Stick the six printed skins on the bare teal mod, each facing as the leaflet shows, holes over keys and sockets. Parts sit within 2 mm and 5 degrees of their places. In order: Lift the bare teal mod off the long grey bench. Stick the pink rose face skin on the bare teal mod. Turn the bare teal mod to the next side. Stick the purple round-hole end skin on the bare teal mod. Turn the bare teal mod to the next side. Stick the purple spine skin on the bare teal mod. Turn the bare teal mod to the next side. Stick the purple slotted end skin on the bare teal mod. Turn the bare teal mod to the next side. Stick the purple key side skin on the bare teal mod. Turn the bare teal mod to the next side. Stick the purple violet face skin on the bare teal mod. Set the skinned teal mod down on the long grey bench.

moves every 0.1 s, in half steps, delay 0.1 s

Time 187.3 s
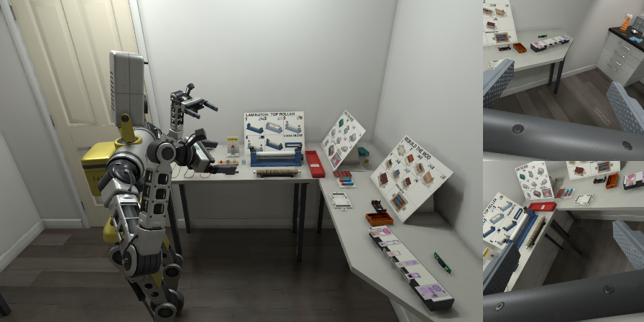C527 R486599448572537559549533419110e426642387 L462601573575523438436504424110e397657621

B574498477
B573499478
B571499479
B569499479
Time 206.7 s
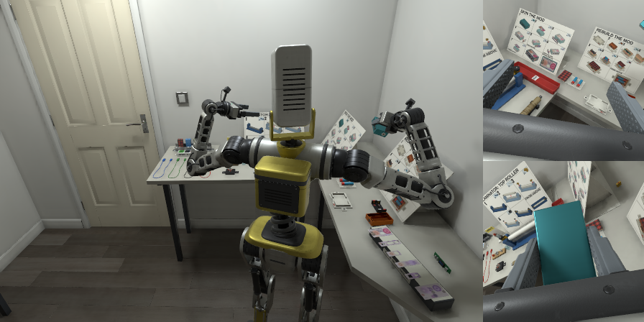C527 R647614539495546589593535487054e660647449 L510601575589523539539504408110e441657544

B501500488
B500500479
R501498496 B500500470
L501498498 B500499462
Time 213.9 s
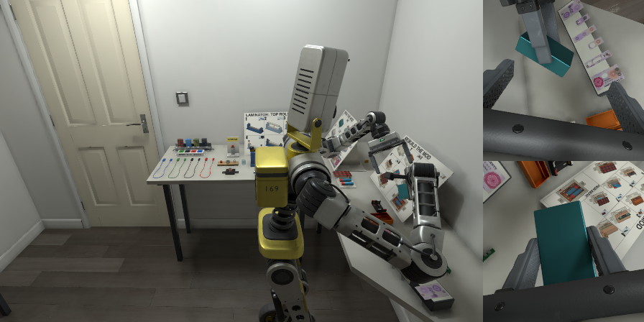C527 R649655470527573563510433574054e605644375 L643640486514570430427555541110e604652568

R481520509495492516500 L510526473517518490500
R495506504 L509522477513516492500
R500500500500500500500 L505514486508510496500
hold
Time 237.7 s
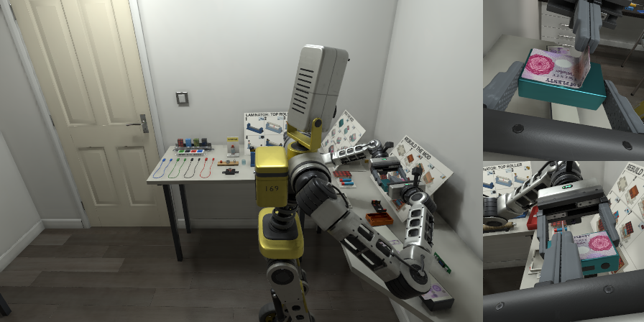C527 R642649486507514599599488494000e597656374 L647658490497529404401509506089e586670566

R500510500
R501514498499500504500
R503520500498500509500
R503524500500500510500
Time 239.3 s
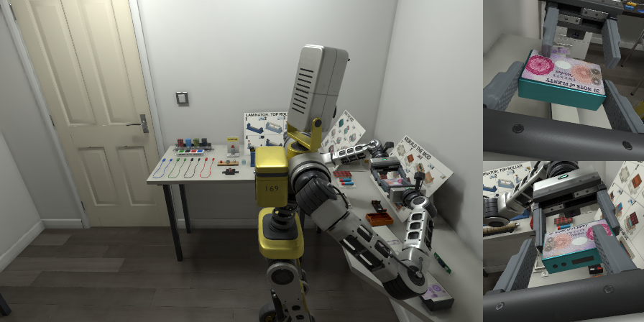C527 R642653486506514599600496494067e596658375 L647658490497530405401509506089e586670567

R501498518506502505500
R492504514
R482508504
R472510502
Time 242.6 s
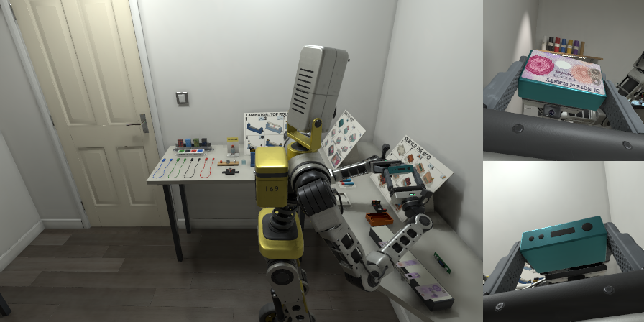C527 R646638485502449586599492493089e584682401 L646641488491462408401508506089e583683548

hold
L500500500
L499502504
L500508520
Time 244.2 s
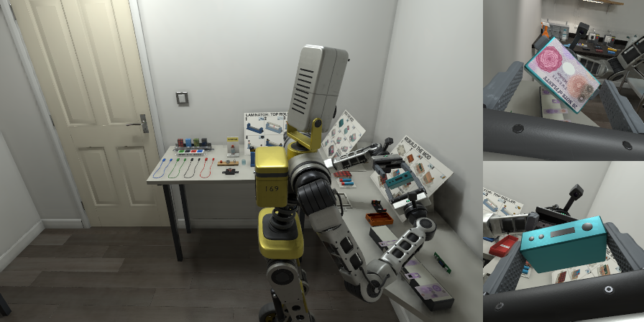C527 R644648478507475597572434477089e579681390 L646646485494505400401509506086e587675560

R498526479475526449500 L499500474527496497496
R499524477475526449500 L498502476527498497500
R499524477475526449500 L498502476526498499496
R499524474475526449500 L498502476527498500500
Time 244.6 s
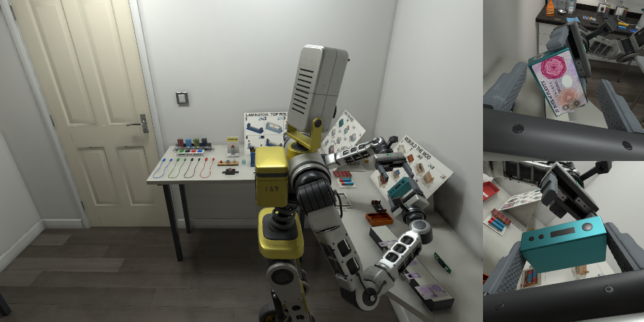C527 R643653473520489597538409482089e574681384 L646646480497524403401509506078e593669562

R499524474475526449500 L498502476526498499500
R499522477478524452500 L499502477523498499500
R500518480479522457500e468500479 L500502480518498499500
R499514484484516468500e476498482 L498500489511498498500
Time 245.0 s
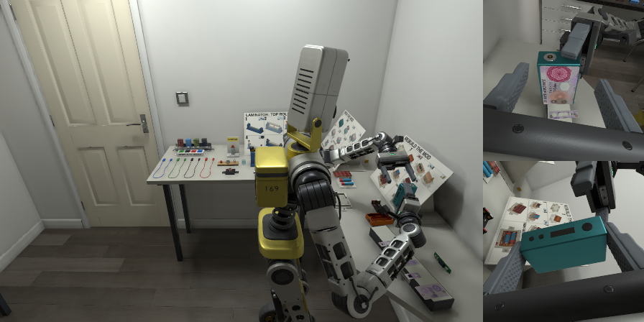C527 R643657469533495594505400493089e568682380 L646647475498539408401508506078e597665562

R498508489491510478500 L498500496503500500497
R501504496495506489500
L502502501500500500500
R500500500 L500500500
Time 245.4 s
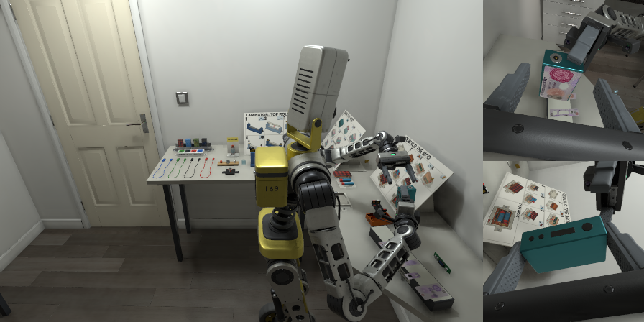C527 R643659467540497592491400501089e564682378 L645647474498542409401509506075e599664562

hold
hold
hold
L501506488499498502500
L501514476
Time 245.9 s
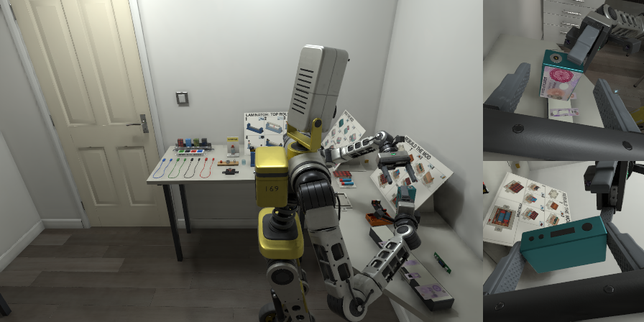C527 R643659466539497592491400501089e564681378 L645647474499542409401509506075e599664562

L499518464499498502500
L500516463
L499516467
L501512476
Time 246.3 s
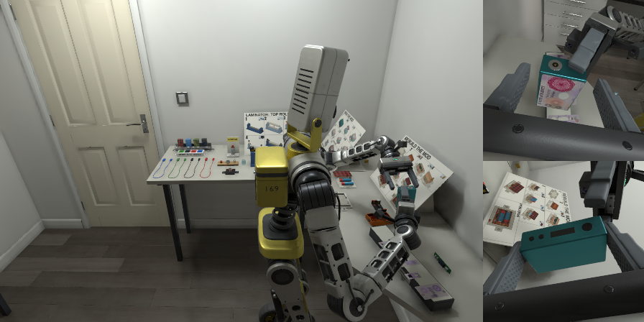C527 R643659466539497592491400501089e564681378 L645651467499541409400508504075e600666558

L499506487
L501500496
hold
L500500500500500500460
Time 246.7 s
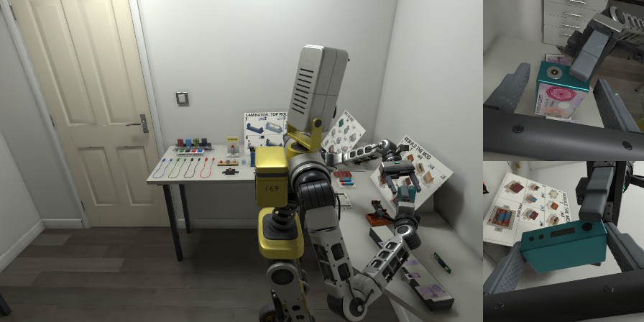C527 R643659466539497592491400501089e564681378 L645652464500541409400508504075e600666557

L500500500500500500460
L500500500500500500460
L498500499500500500490
L498500499500500500490
L497500500500500500490
hold
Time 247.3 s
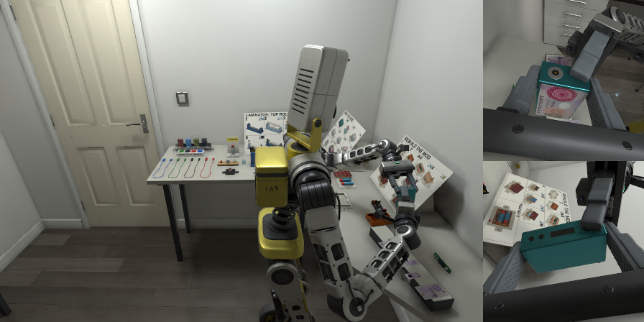C527 R643659466539497592491400501089e564681378 L645652464500541409400508504053e600666557

hold
L500500500
hold
hold
hold
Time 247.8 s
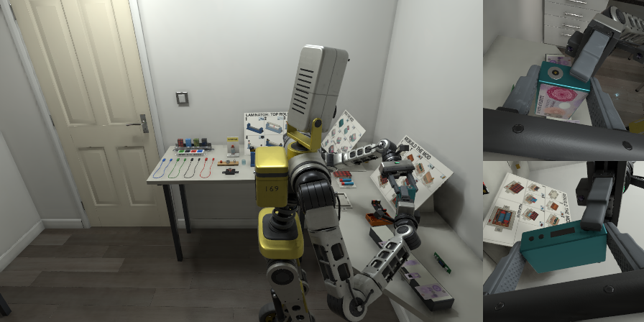C527 R643659467539497592491400501089e564681378 L645652464500541409400508504053e600666557

R500500500500500500519
hold
hold
hold
R495500489
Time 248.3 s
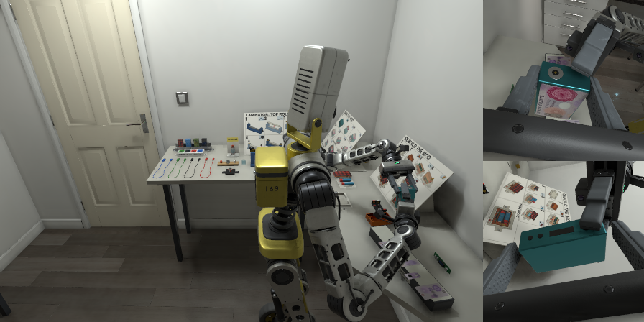C527 R643659466539497592491400501108e564681378 L645652464500542409400508504053e600666557

R488500472
R477506446497498500494
R467514424492496501500
R465532420478488503475 L500500500500502500500
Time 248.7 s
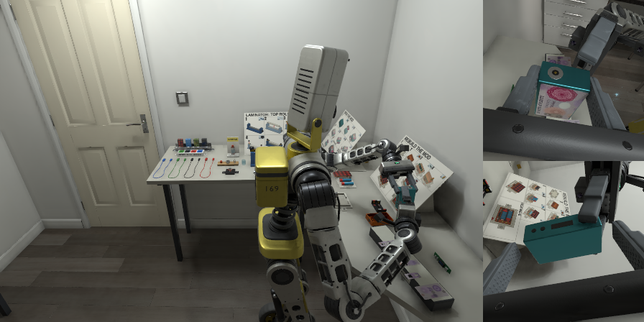C527 R641660460539498592491400501103e559680374 L645652464500541409400508504053e600666557

R470556433460478508500 L500498500501502498500
R479572445447472511477 L500498500501502498500
R481574451442470512500
R481574451442470512477
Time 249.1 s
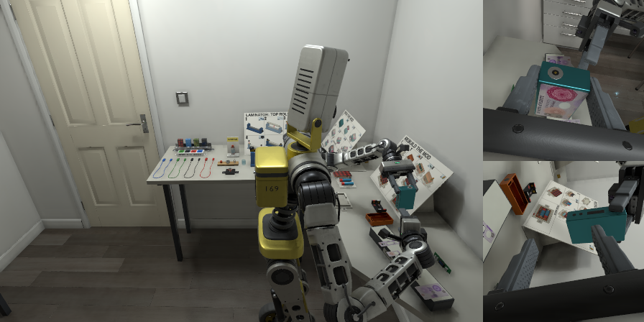C527 R634670446526524594495404526055e557670361 L645651464499542409401509505053e601666557

R483574448442470512500
R485576457449474509488
R488580479458480506500
R490574500474486505500
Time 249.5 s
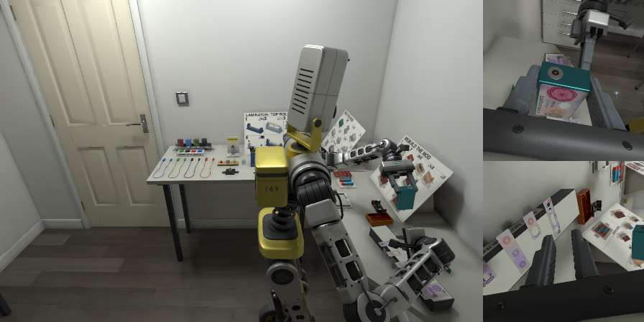C527 R630686436504561579493421561020e566662357 L645652464499542409401509505053e601666557

R494554515488494503500
R497532515
R498512509
R502502501
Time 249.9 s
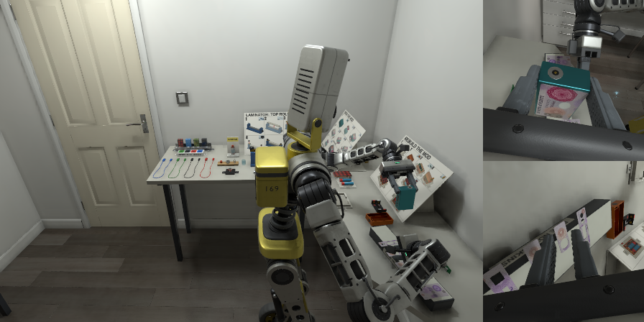C527 R629698437497571571491429570020e569665360 L645652464499542409401509505053e601666557

hold
hold
R499516512
R499532522
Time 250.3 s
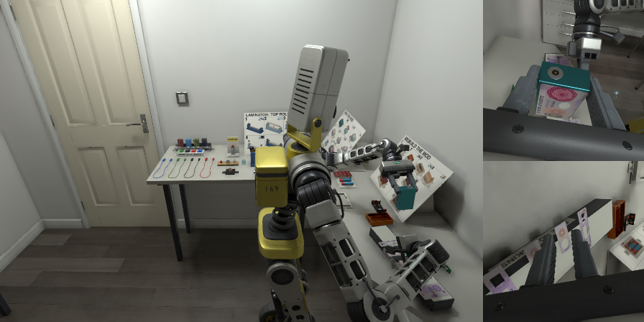C527 R629700438497571571491429570020e570665361 L645652464499542409401509505053e601666557

R498538526
R498536526
R498530526
R499522522
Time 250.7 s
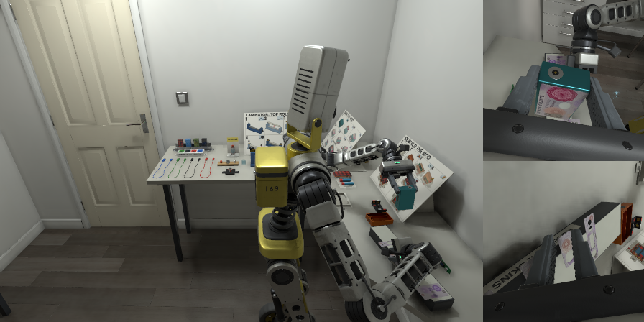C527 R629707444497570571491429570020e570669365 L645652464499542409401509505053e601666557

R499512512
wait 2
R500500500
hold
R500496500
R502490501
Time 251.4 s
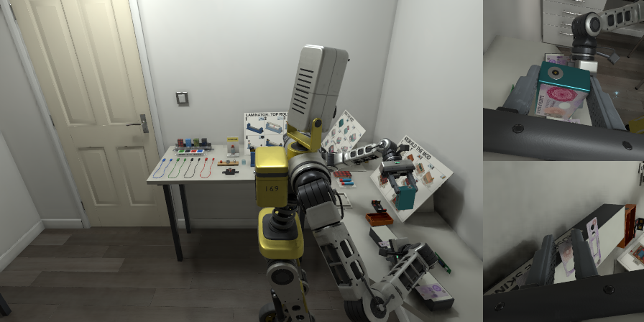C527 R629709445497571571491429570020e570670366 L645652464499542409401509505053e601666557

R502486501
R503488502500500500480
R503488502
R506490505501500498500
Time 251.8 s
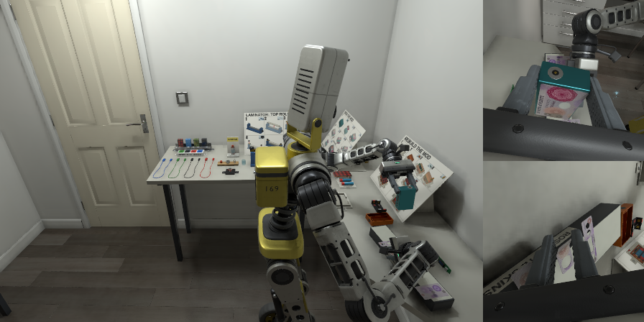C527 R629707445497571571491429570017e571670366 L645652464499542409401509505053e601666557

R505492504 L500500500
R506492502
R506488502
R507486500
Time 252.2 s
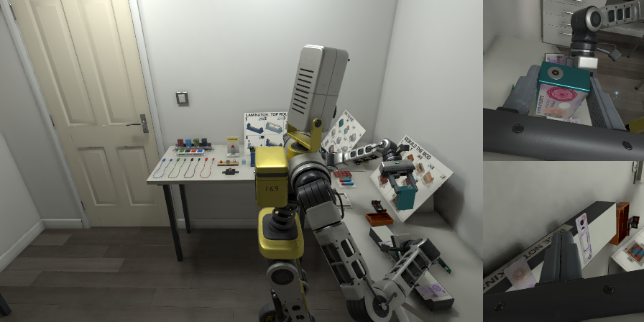C527 R630704446498570571491429570000e573669366 L645652464499542409401509505053e601666557

R506480502
R508472503
R508460503509502502500
R505446504519506504500
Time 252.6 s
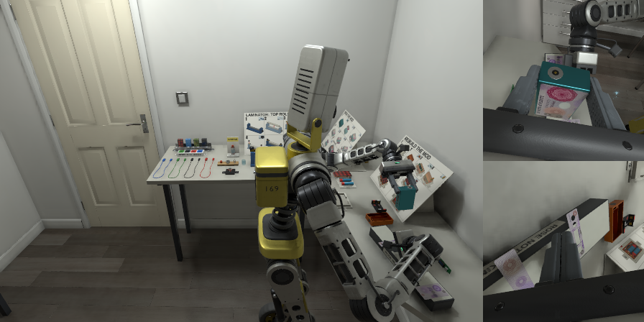C527 R632700446498570571491429570000e574669366 L645652464499542409401509505053e601666556

R506420505530510507500
R508394506540512507500
R511376505546512509500
R511370505549512511500
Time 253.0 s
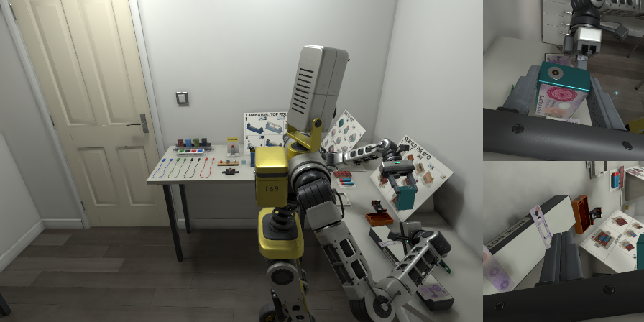C527 R633680448501551586499414551000e572668364 L645652464499542409401509505053e601666556

R512368504552514511500
R512368507552514511500
R514372518547514514500
R514384535543514519500
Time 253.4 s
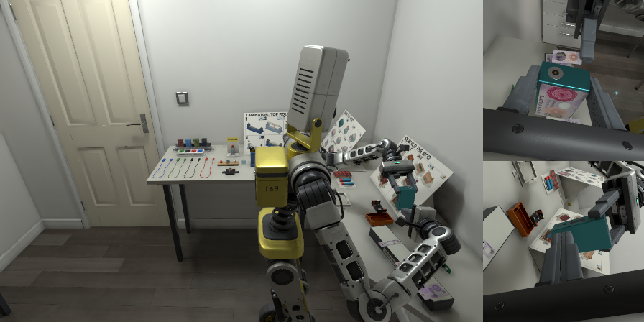C527 R636656448506521597508403521000e571669365 L645652464499542409401509505053e601666556

R511422563528510526500
R510464581514504528500
R506498569504500518500
R504516542500500510500
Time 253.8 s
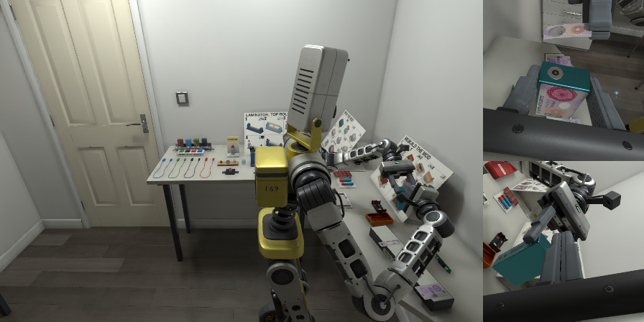C527 R638639462511502599527404499000e580671373 L645652464499542409401509505053e601666556

R501516518
hold
hold
hold
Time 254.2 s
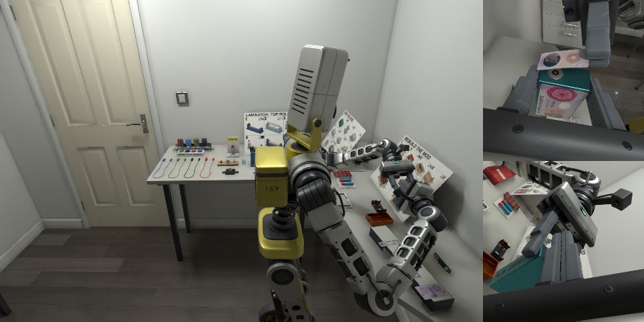C527 R639641466512502599530405499000e580672374 L645652464499542409401509505053e601666556

R496498502504494508500
R494496505507490518500
R498494503507492535500
R503494502503496550500e514482488
